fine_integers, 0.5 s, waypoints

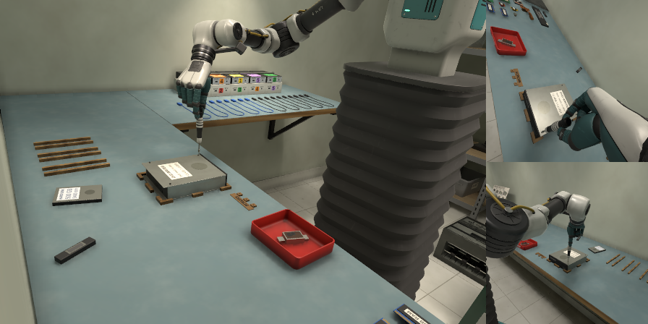R 415 -377 963, -2 4 -100, 86 52 0, 5, tips 15 32 124, 16 60 125, 6 44 66, -10 40 59, -20 38 54. Base. Camera 968 363 1226, -65 -65 -40, -73 67 9
41546,-37673,96274,-15236,-27007,-385,460,1509,3228,12410,1605,5958,12474,629,4418,6614,-960,4007,5892,-2011,3839,5403,0,0,0

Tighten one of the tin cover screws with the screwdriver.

41344,-37623,96167,-25532,-17975,-715,0,1687,4338,12074,1746,4983,12153,624,4419,6605,-985,4038,5904,-1943,3884,5428,10,4,-3
